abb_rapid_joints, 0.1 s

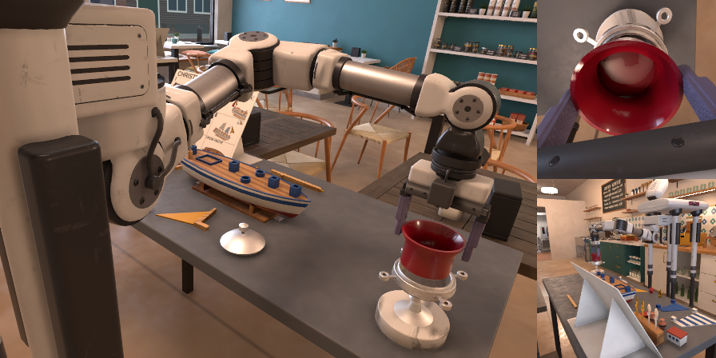R joints -18 105 90 106 75 87 -87, 632 -285 178, 0 1 -100, 0 -100 -1, 99. Torso joints 640. Base. Camera 22 -380 502, 75 53 -40, 61 -79 8
MoveAbsJ [-17.7,105.3,89.7,105.6,75.2,86.6,-87.4], vmax, fine, tool0;
g_MoveTo 99.1;
Set_torso [640.4];
Set_base [0.0,0.0,0.0];

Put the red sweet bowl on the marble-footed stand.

MoveAbsJ [-17.2,104.7,90.6,105.8,76.2,85.7,-88.0], vmax, fine, tool0;
g_MoveTo 89.3;
